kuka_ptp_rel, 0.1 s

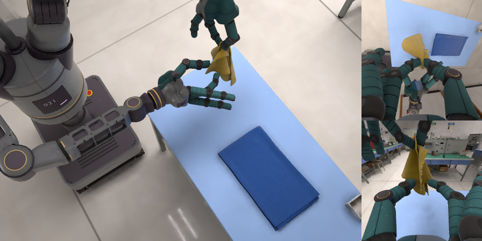R joints 5 99 60 94 -24 -4 13, 517 620 1136, 0 99 -14, 100 0 1, 37, tips 0 -34 232, 37 163 208, 0 32 234, -37 161 210. L joints -14 14 -69 99 -165 -51 -53, 494 691 1257, 23 1 -97, 96 14 23, 0, tips 0 17 232, 37 -124 232, 0 -11 236, -37 -124 232. Torso joints 213. Camera 1093 176 2396, -34 17 -93, 54 84 -5

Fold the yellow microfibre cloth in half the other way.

R: PTP_REL {A1 -0.04, A2 0.00, A3 -0.03, A4 0.04, A5 0.02, A6 -0.09, A7 0.00}
R: GRIP(28.5)
